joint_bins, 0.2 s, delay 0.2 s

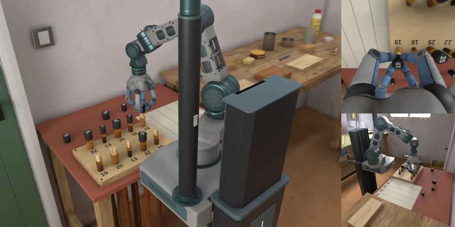R joints 70 -90 15 111 0 53 -24, 451 -34 126, 0 0 -100, 72 69 0, 22, tips 0 -22 156, 21 0 156, 0 19 157, -19 0 157. Torso joints 574. Base. Camera -580 645 827, 66 -54 -51, -64 -77 -2

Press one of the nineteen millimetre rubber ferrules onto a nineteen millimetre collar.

128 128 133 131 128 119 128 10 128 128 128 128 128 128 128 128 128 128 128 128 128 128 128 128
